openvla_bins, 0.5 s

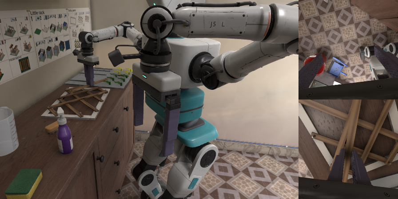R -347 -97 1221, -4 90 42, -82 -27 50, 17. L 6 85 512, -4 91 42, -50 -38 78, 128. Base. Camera 529, 4 -91 -42

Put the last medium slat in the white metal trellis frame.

121 171 46 126 155 141 0 128 128 128 128 128 128 255 128 128 128
